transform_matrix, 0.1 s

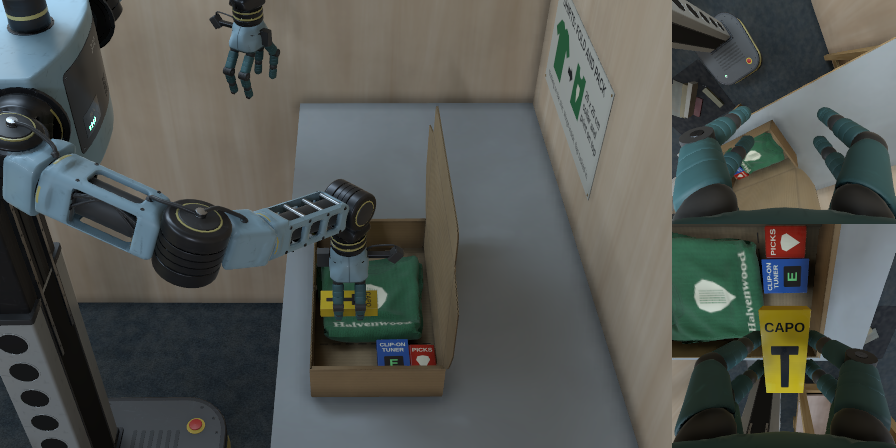R 531 -133 176, 0 0 -100, 0 -100 0, 40, tips 19 -27 131, 19 29 131, -19 29 131, -19 -28 131. L 343 332 348, 0 0 -100, 51 86 0, 69, tips 18 42 131, 19 -42 131, -19 -43 131, -19 43 131. Base. Camera 515 -1126 1222, 0 75 -66, 100 -1 -1
right matrix: 1.000 0.000 0.004 0.531 0.000 -1.000 -0.002 -0.133 0.004 0.002 -1.000 0.176; gripper: 0.040; thumb: 0.019 -0.027 0.131; index: 0.019 0.029 0.131; middle: -0.019 0.029 0.131; ring: -0.019 -0.028 0.131
left matrix: -0.861 0.508 -0.004 0.343 0.508 0.861 0.000 0.332 0.004 -0.002 -1.000 0.348; gripper: 0.069; thumb: 0.018 0.042 0.131; index: 0.019 -0.042 0.131; middle: -0.019 -0.043 0.131; ring: -0.019 0.043 0.131
base: 0.000 0.000 0.000

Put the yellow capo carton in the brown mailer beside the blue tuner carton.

right matrix: 1.000 0.000 0.003 0.531 0.000 -1.000 -0.002 -0.133 0.003 0.002 -1.000 0.144; gripper: 0.025; thumb: 0.019 -0.022 0.130; index: 0.019 0.019 0.129; middle: -0.019 0.019 0.129; ring: -0.019 -0.018 0.129
left matrix: -0.861 0.508 -0.004 0.343 0.508 0.861 0.001 0.332 0.004 -0.001 -1.000 0.317; middle: -0.019 -0.042 0.131
